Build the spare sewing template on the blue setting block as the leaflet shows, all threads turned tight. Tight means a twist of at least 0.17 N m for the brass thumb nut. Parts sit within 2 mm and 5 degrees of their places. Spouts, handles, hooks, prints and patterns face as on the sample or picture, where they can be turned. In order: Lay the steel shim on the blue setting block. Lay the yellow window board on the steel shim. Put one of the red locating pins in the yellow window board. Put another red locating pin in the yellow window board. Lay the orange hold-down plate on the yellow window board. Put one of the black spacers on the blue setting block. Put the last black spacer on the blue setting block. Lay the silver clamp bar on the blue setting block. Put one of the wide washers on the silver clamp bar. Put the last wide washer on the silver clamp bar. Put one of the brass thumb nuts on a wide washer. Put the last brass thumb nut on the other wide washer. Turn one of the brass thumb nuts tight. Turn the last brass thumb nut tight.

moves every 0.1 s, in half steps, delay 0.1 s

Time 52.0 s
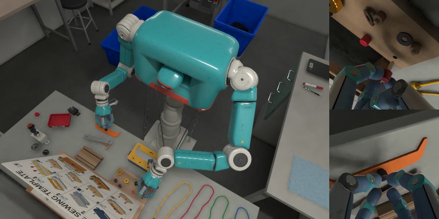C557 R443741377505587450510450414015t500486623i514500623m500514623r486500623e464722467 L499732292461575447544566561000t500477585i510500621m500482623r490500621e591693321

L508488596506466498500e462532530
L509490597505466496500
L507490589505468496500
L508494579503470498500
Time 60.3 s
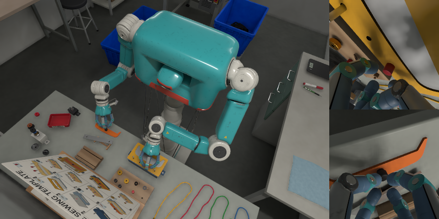C557 R443741377505587450510450414015t500486623i514500623m500514623r486500623e464722467 L502736322485577439518563575000t500477585i519500623m500482623r481500623e579704335

Lr499500500
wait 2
L501488504
L503476508
L501464504500506500500
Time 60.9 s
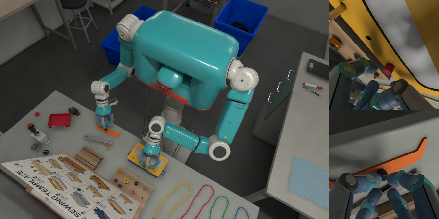C557 R443741377505587450510450414015t500486623i514500623m500514623r486500623e464722467 L502735322485577439518563575000t500477585i520500623m500482623r480500623e579704335

L498460494500512500500
L489476471500522500500e514476468
L480494448500530500500e523470461
L476502436500534500500e528470460
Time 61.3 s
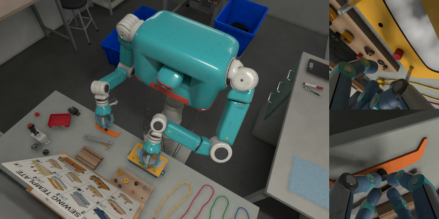C557 R443741377505587450510450414015t500486623i514500623m500514623r486500623e464722467 L500729318477577441527563572000t500477585i520500623m500482623r480500623e582700329

L475504434500534503500e529470464
L474504437498534504500
L475506439497536502500
L476514446497534502500
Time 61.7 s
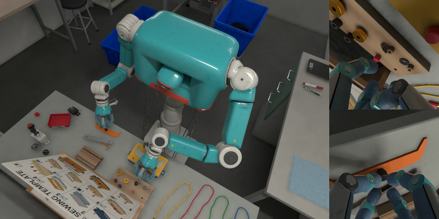C557 R443741377505587450510450414015t500486623i514500623m500514623r486500623e464722467 L494730305462577448544564563000t500477585i520500623m500482623r480500623e587693322

L476522453495532504500
L482524469495526504500
L489520485497518502500
L495510496
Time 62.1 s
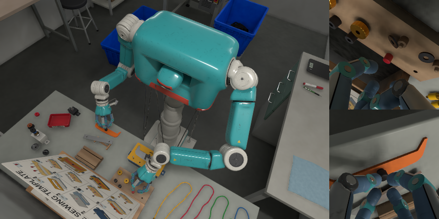C557 R443741377505587450510450414015t500486623i514500623m500514623r486500623e464722467 L490735296451574455555567550000t500477585i520500623m500482623r480500623e588691320

L500502500
hold
hold
L499504498
L495512496
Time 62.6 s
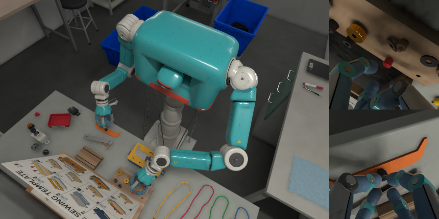C557 R443741377505587450510450414015t500486623i514500623m500514623r486500623e464722467 L489736295449574456556567549000t500477585i520500623m500482623r480500623e588691320

L492516496501502502500
L492516496
L495514496
L495510496
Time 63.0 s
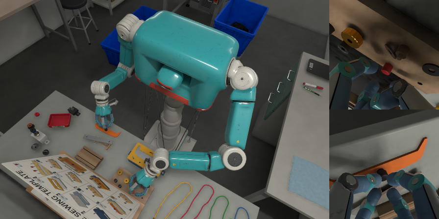C557 R443741377505587450510450414015t500486623i514500623m500514623r486500623e464722467 L488740294449574457556567549000t500477585i520500623m500482623r480500623e587692321

hold
hold
hold
Li491500500r509500500
Li483500493r516500493
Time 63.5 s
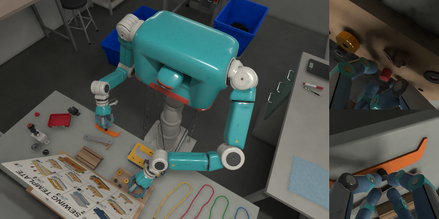C557 R443741377505587450510450414015t500486623i514500623m500514623r486500623e464722467 L487741294449574457556567549000t500477585i519500623m500482623r481500623e586692321

Li482500491r518500491
Li483500490r517500490
Li483500489r517500489
L501498502
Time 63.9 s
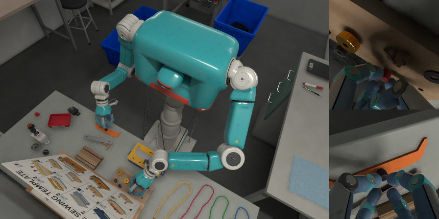C557 R443741377505587450510450414015t500486623i514500623m500514623r486500623e464722467 L487741294449574456556567549000t500477586i510500621m500482623r490500620e586692321

hold
hold
hold
L501488502
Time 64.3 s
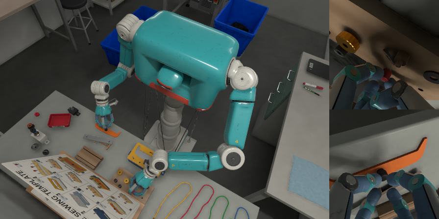C557 R443741377505587450510450414015t500486623i514500623m500514623r486500623e464722467 L487741294449574456556567549000t500477585i510500620m500482623r490500620e586693321

L504474505
L505454514
L508444529502500499500e508480484
L510456557502504496500
